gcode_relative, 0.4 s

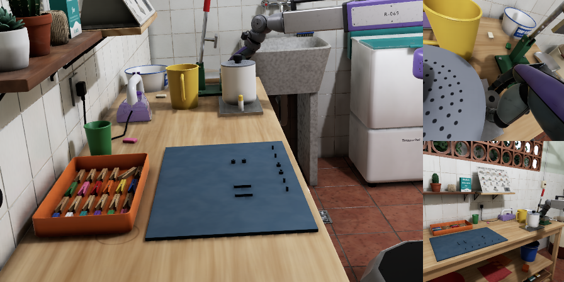R 435 -664 78, 20 24 -95, 30 -94 -18, 32, tips 14 23 122, 24 70 123, 6 71 123, -8 29 70, -17 31 60. Base. Camera 1528 1010 513, -47 -82 -32, -86 51 -6

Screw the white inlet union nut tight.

G91 G1 X1.6 Y0.6 Z0.0 A-0.1 B0.2 C43.2 S32.4
M100 (thumb) -0.5 -1.4 0.3
